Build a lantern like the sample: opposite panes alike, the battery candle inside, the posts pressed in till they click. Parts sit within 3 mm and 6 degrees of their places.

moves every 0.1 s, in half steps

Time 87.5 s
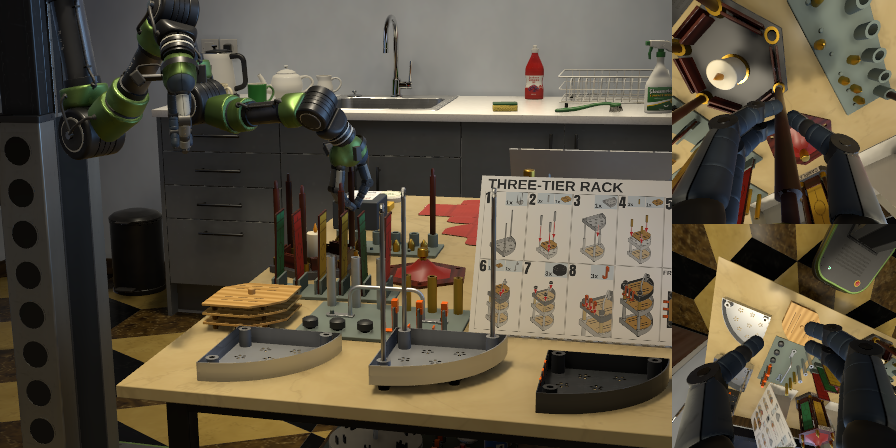C513 R430565723500600500478500598045t500469645i512531647m488531647e377567780 L506619840506600504584493553002t500511644i512490646m488492646e418565880

L498506502
L498504502
hold
hold
hold
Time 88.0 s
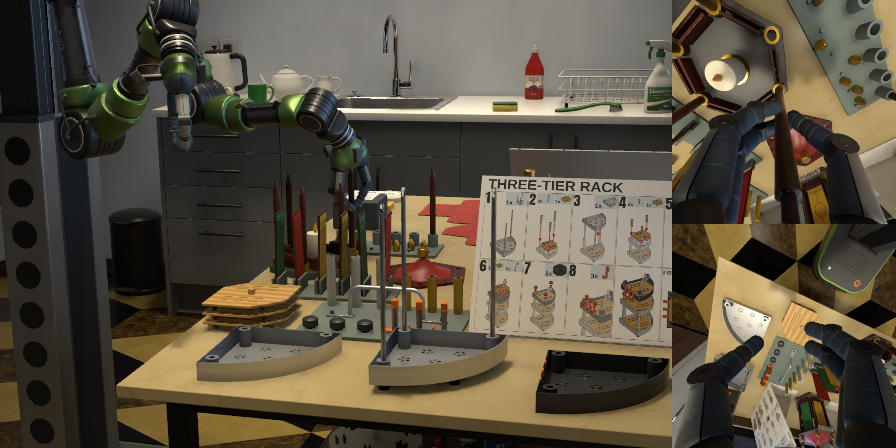C513 R430565723500600500478500598045t500469645i512531647m488531647e377567780 L506620840506600504584493553002t500511645i512490646m488492646e418565880

hold
hold
L498498502
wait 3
L500500502
L500502502500498498500
L500506502
L498510502
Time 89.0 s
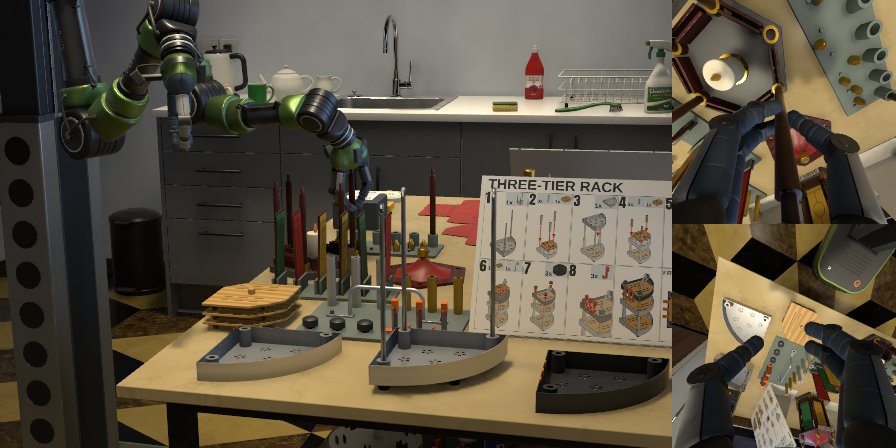C513 R430565723500600500478500598045t500469645i512531647m488531647e377567780 L506620840506600503584493554002t500511645i512490646m488492646e418565880

L498512502
L498514502
L498514502
L498514502
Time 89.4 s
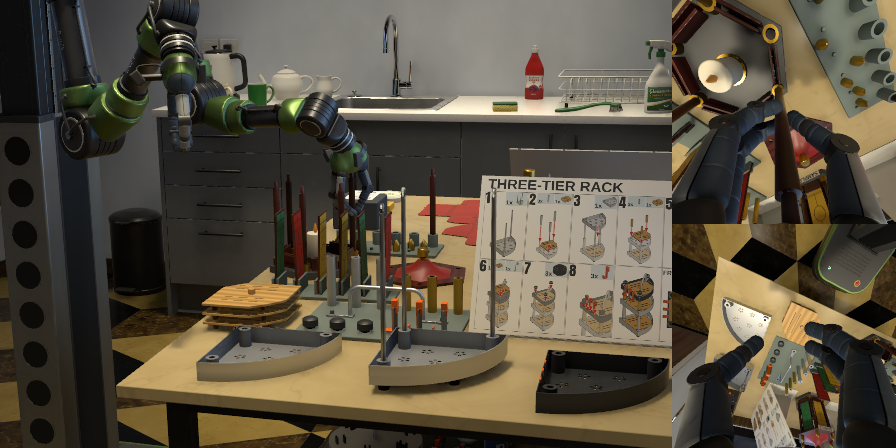C513 R430565723500600500478500598045t500469645i512531647m488531647e377567780 L506623840507600503584493554002t500511645i512490646m488492646e418565880

L498512502
L498512500
L498512500
L498514500
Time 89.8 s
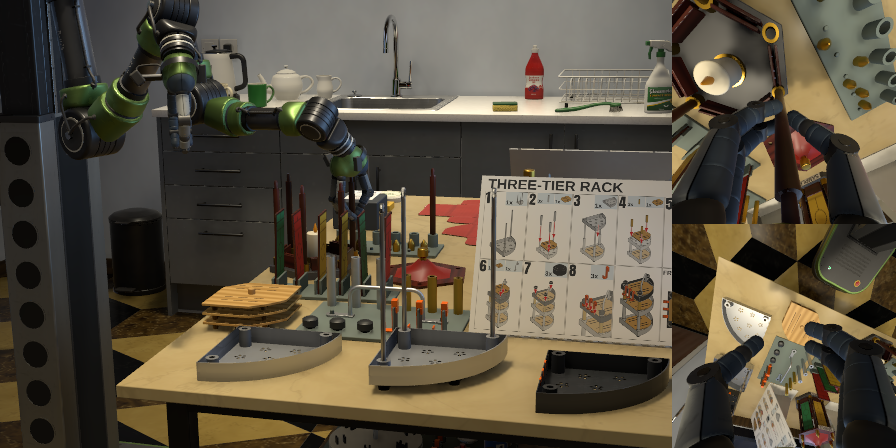C513 R430565723500600500478500598045t500469645i512531647m488531647e377567780 L506625840507600503584493554002t500511645i512490646m488492646e418565880

L498512502
L498514502t500493497i500508497
L498518502t500491497m500504499
L498522502t500490496i500509496m500505498
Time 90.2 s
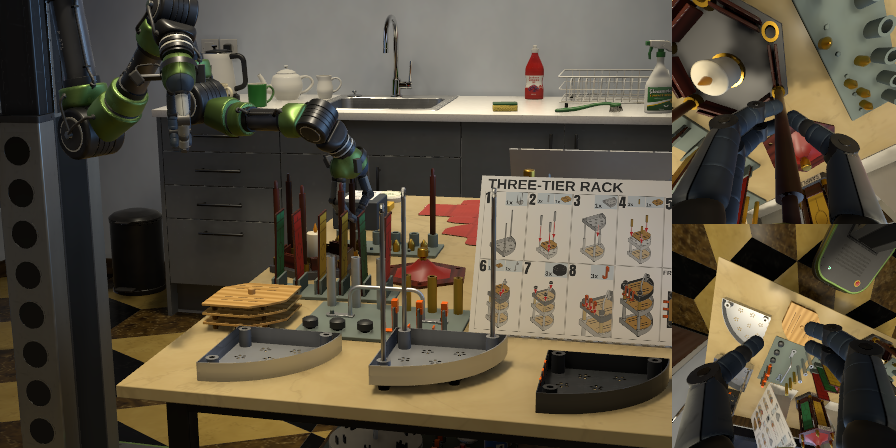C513 R430565723500600500478500598045t500469645i512531647m488531647e377567780 L506625840507600503584492554002t500510644i512490646m488493646e418565880

L497526503i500510496
L497530503t500489495i500508497m500507497
L500498502
L500498502
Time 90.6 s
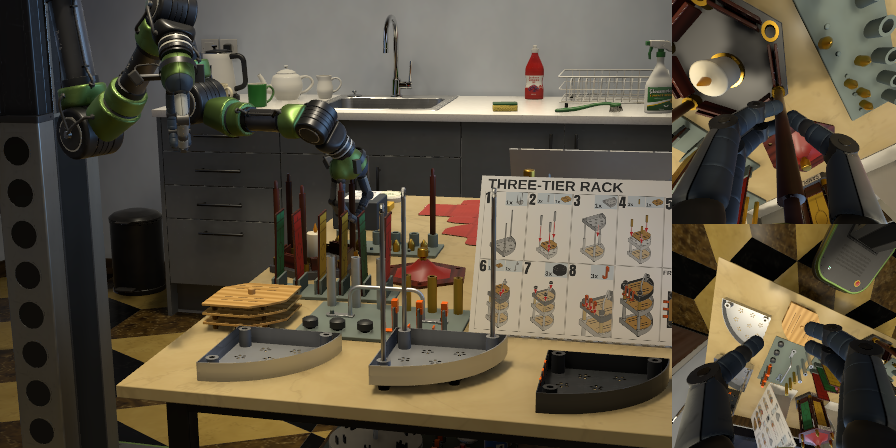C513 R430565723500600500478501598045t500469645i512531647m488531647e377567780 L506626840508600504584492554001t500510644i512490645m488494645e418565880

hold
hold
hold
hold
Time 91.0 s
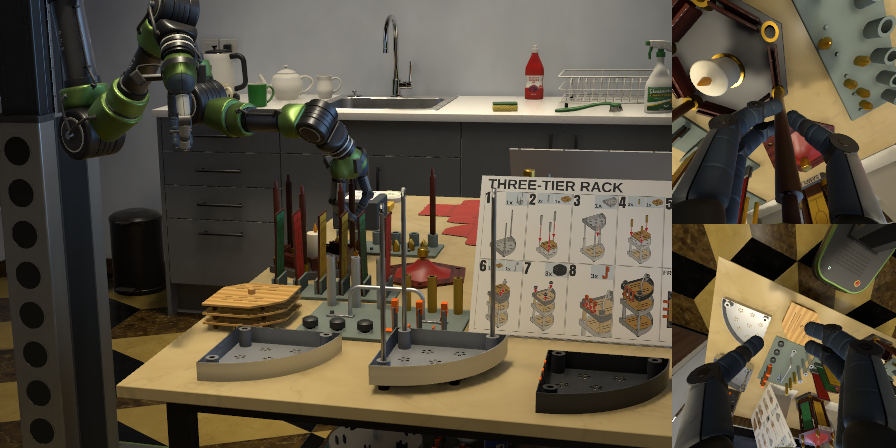C513 R430565723500600500478500598045t500469645i512531647m488531647e377567780 L506626840507600504584492554000t500510644i512490646m488494645e418565880

L498496502
L498494502
hold
Lt500491496m500504498
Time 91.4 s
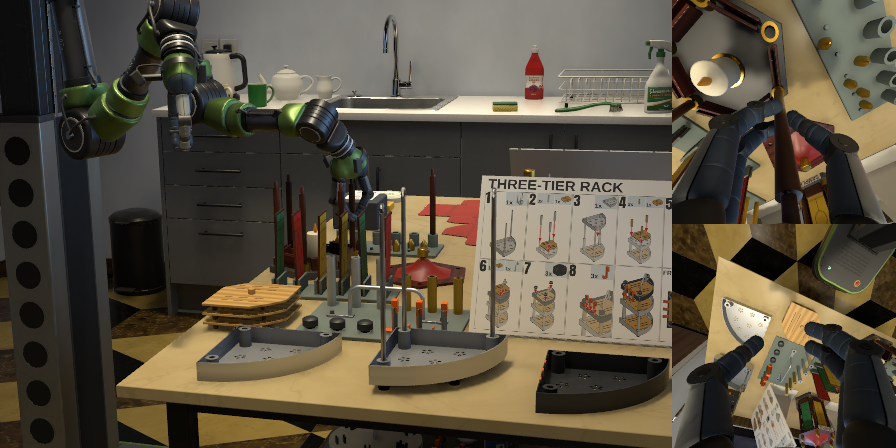C513 R430565723500600500478500598045t500469645i512531647m488531647e377567780 L506625840507600504584492554000t500510644i512490646m488495645e418565880

L498494500t500490495i500509496m500505497
hold
Li500510496m500505498
Lt500490496
Lt500495498i500505498m500502499
L498492502t500501500i500501500m500500499
Lt500501500i500499500m500498500
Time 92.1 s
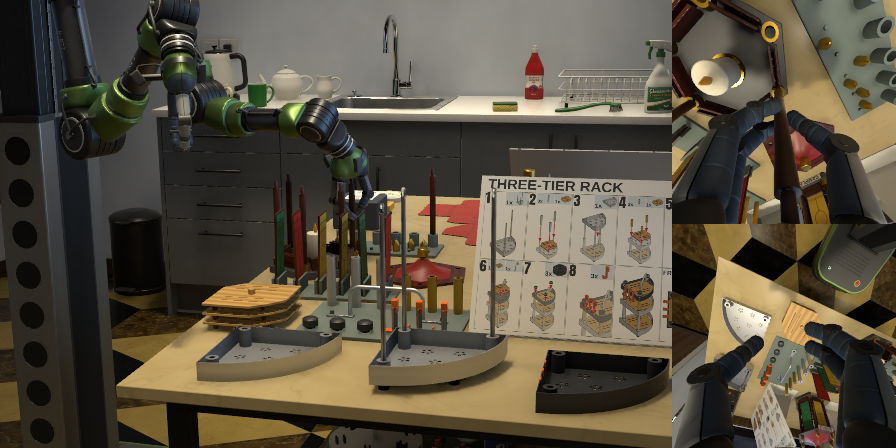C513 R430565723500600500478500598045t500469645i512531647m488531647e377567780 L506625840507600504584492554003t500511645i512488647m488494645e418565880

Lt500503500i500497500m500497500
Lt500504500i500497499m500496500
Lt500505500i500496499m500492500
L497476503t500505501i500495500m500490501
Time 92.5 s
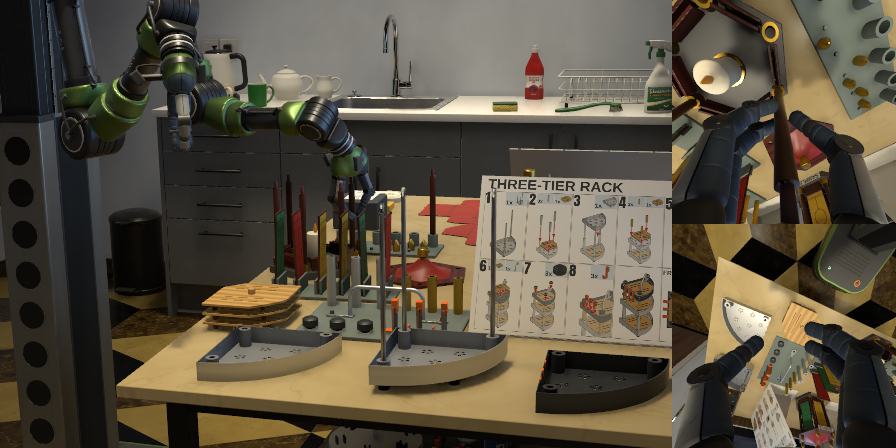C513 R430565723500600500478500598045t500469645i512531647m488531647e377567780 L506624840507600503584492554012t500515645i512484646m488488645e418565880

L497436503i500497500m500490501
L498396500i500499500m500495501
L498370500498500502500t500501500m500499501
L508364507t500501500
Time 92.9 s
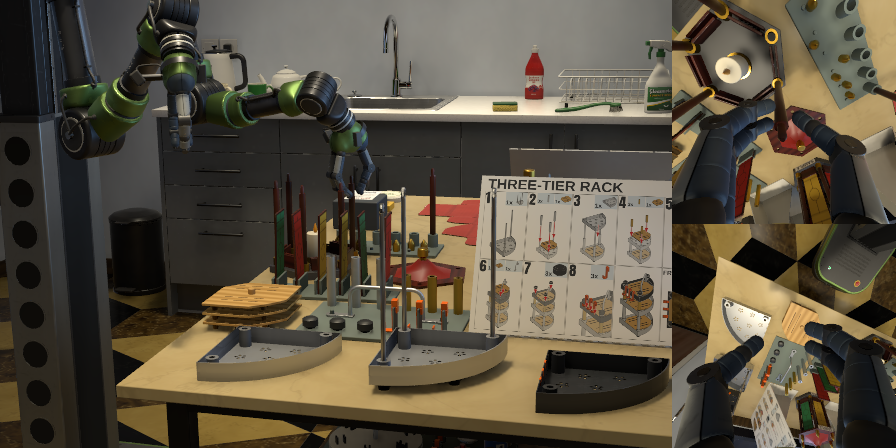C513 R430565723500600500478500598045t500469645i512531647m488531647e377567780 L506608840506600503584493554019t500518645i512482646m488482646e418565880

L522370518
L548398535
L577442555
L599480571
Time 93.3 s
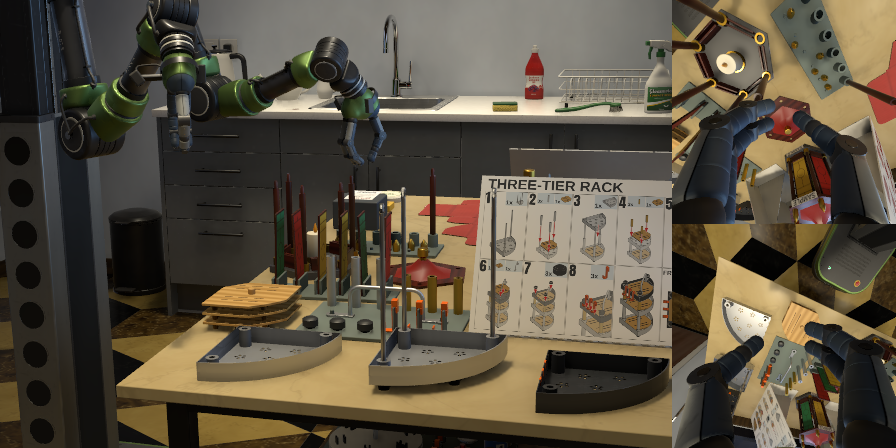C513 R430565723500600500478500598045t500469645i512531647m488531647e377567780 L515593846506600503584494554019t500518645i512482646m488482647e424563878

L612504582500500502500
L617512585
L619514585
L616516583
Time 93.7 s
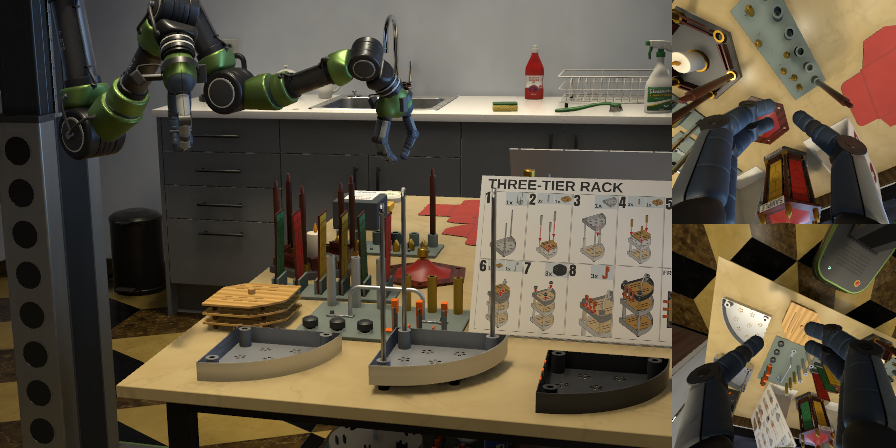C513 R430565723500600500478500598045t500469645i512531647m488531647e377567780 L532595858504600503584495554019t500518645i512482646m488482647e436559879

L613520580
L602520572
L585522559
L560516540
